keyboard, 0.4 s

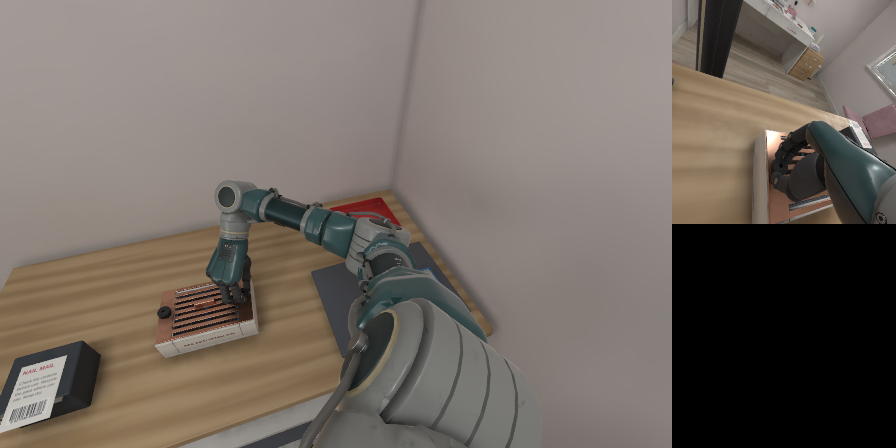R -215 610 408, 1 100 0, -23 0 -97, 18, tips 16 29 124, 24 62 126, 6 63 125, -10 42 56, -22 41 51. Base. Head -64 44. Camera 693, 0 69 72, 100 0 0

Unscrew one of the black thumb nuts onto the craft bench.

> e1 x15 thumb 0 -9 3 index 1 7 2 middle -1 4 1
